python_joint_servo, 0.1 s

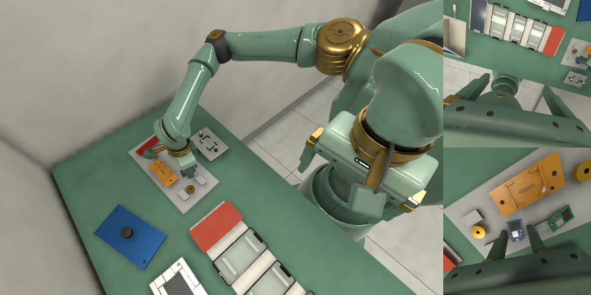R joints 76 69 -78 96 108 -94 69, 483 -420 17, 0 0 -100, -24 -97 0, 40. L joints 136 3 -94 87 161 -110 118, 409 -51 326, 0 0 -100, 0 -100 0, 110. Torso joints 260. Base. Camera 629 -62 657, -37 -44 -82, -72 69 -5
right.servo_j([1.327, 1.200, -1.369, 1.667, 1.894, -1.649, 1.208])
right.gripper.move(0.040)
left.servo_j([2.372, 0.058, -1.642, 1.514, 2.801, -1.922, 2.059])
left.gripper.move(0.110)
torso.move(0.260)
base.move(0.000, 0.000, 0.000)

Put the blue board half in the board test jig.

right.servo_j([1.324, 1.199, -1.370, 1.667, 1.891, -1.646, 1.208])
right.gripper.move(0.037)
left.servo_j([2.372, 0.057, -1.642, 1.513, 2.802, -1.922, 2.058])
